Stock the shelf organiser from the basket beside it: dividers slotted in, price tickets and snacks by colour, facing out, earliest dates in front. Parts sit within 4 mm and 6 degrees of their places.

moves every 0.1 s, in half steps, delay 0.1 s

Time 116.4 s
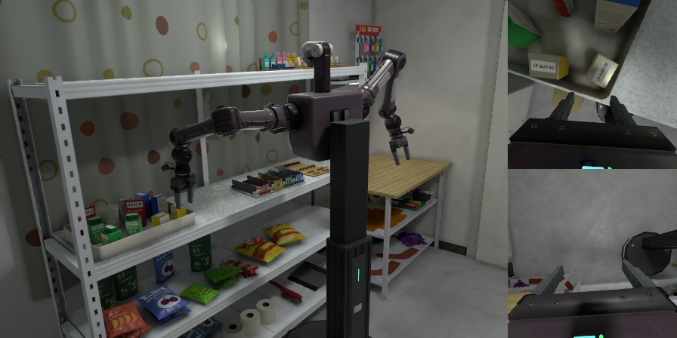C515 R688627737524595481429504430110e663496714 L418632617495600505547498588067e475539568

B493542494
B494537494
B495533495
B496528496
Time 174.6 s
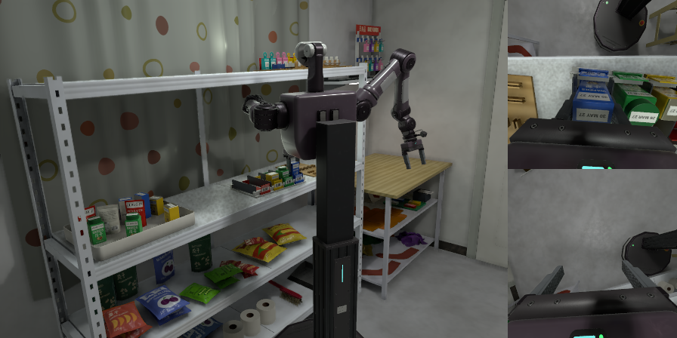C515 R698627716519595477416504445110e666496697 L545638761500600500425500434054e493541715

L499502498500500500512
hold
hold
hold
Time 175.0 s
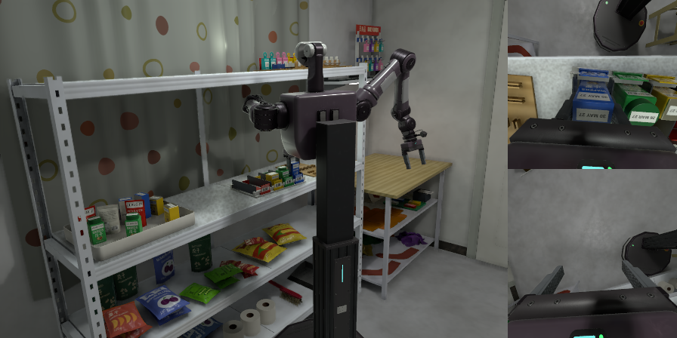C515 R698627716519595477416504446110e666496697 L545638761500600500425499434054e494541716

hold
hold
hold
L499498494
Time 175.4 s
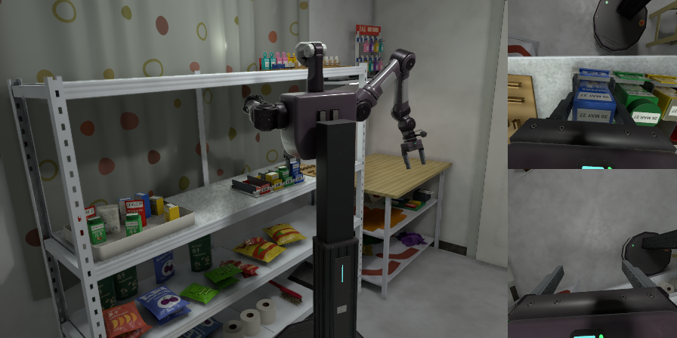C515 R698627717519595477416504446110e666496697 L545639761500600500425499434066e494541716

hold
hold
hold
hold
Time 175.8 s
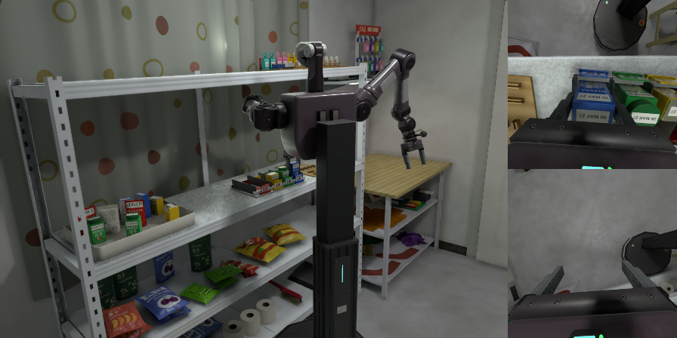C515 R698627716519595477416504446110e666496697 L545639761500600500425500434066e493541716

hold
L497498495
hold
L495498496
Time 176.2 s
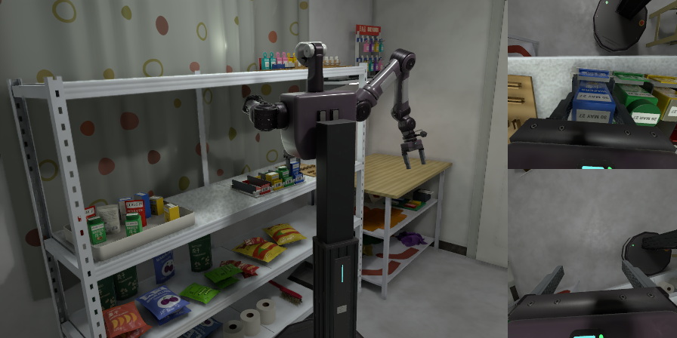C515 R698627717519595477416504446110e666496697 L545639761500600500425500434066e493541715

hold
hold
L499488498501500497500
L501474497506500494500
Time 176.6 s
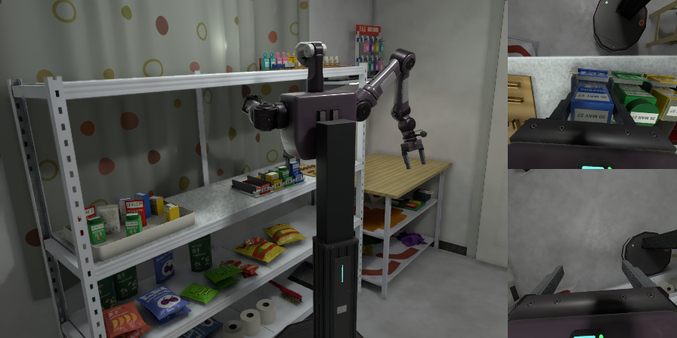C515 R698627717519595477416504446110e666496697 L545639761500600500425500434066e493541715

L498458497511500487500
L497444495517500481500
L494434494519498477500
L489434493519498477500
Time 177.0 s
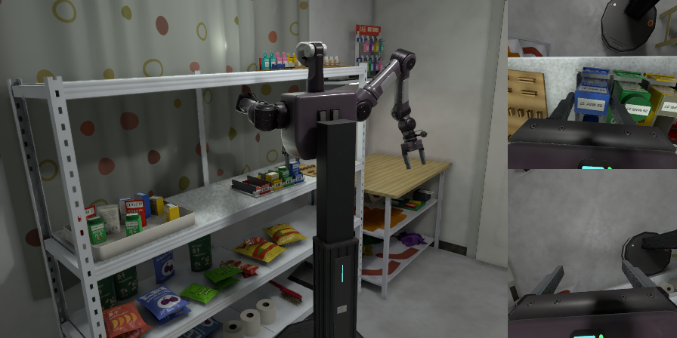C515 R698627717519595477416503446110e666496697 L545630761509599508425512435066e483537712

L469440486517492477500
L445448476511486480500
L421468467504482486500e414494432
L406488457497478490500e424500428
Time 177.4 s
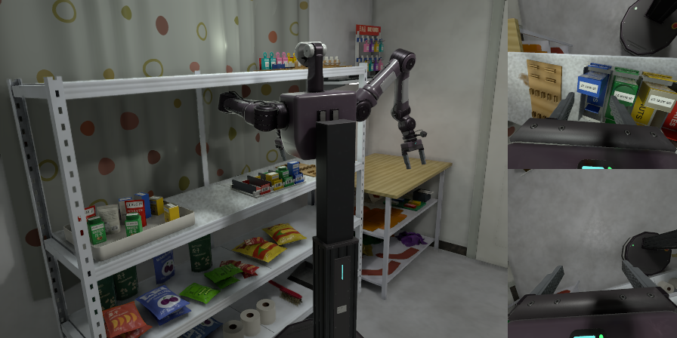C515 R698627717519595477416504446110e666496697 L538617758524595521433532433066e462535700

L401498453494474494500e432504426
L400500454495474496500
L400500454496474498500
L400500451497474499500
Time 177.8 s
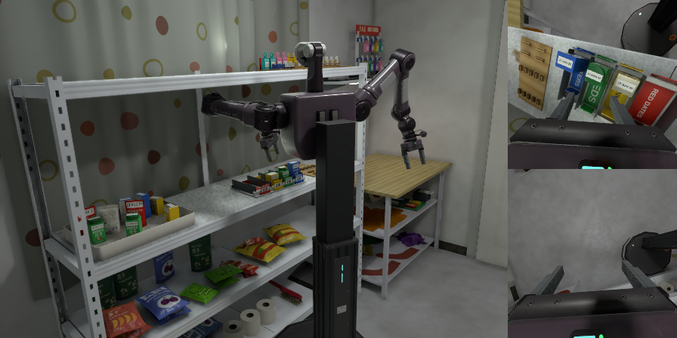C515 R698627717519595477416504446110e666496697 L516615749525594524449534421066e446536683

L401500448500474500500
L401500448500474500500
L403498447500474500500e474510402
L402498446498474501500e482510404
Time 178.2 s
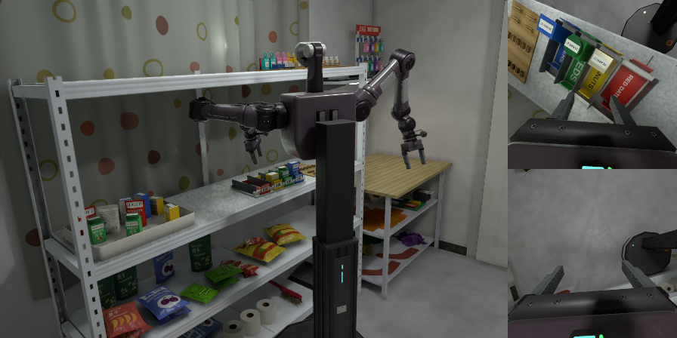C515 R698627716519595477416504446110e666496697 L494615739521594528466534412066e436539661

L404498445499472503500e490510402
L404500445501472502500
L405498444501474502500
L404498442499472503500
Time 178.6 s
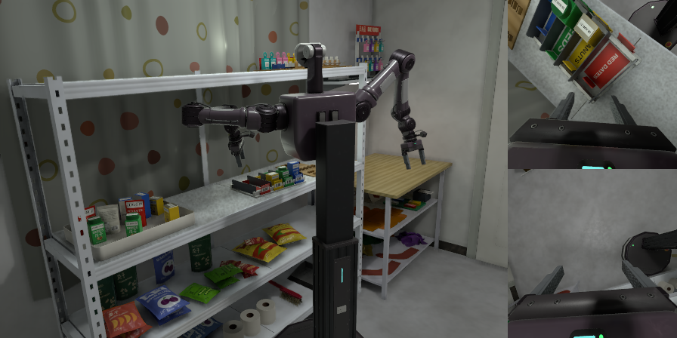C515 R698627716519595477416503446110e666497697 L473615727514594532485534407066e433542638

L406500441499472503500
L406500441500472504500
L407500438500472504500
L407498438500472504500
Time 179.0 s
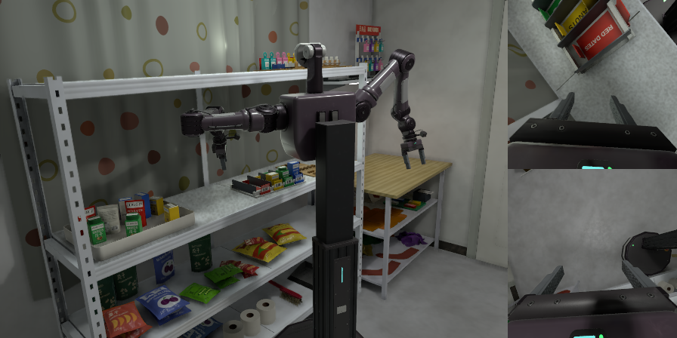C515 R698627716519595477416504446110e666497697 L452615714505594534505534406066e437548618

L409498437499472503500
L409500437499472503500
L411500434499472503500
L411498434500472504500e525498463
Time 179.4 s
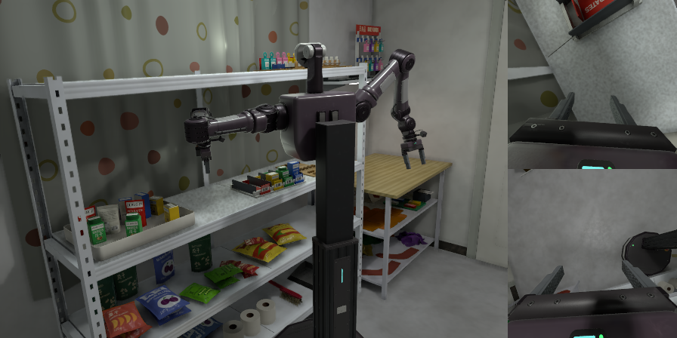C515 R698627716519595477416504446110e666497697 L431615700496594534524534409066e443552604

L411500434500472504500e522486466
L413500433499472503500e519488473
L413498430499472503500e517486477
L413498430499472503500
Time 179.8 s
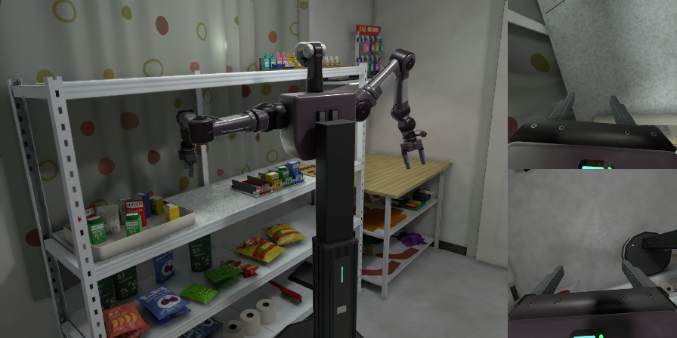C515 R698627716519595477416504445110e666496697 L411615686487594532543534416066e448551596

L415498429498472504500
L415498429498472504500
L414498427498472501500
L416498426499474503500e497498502
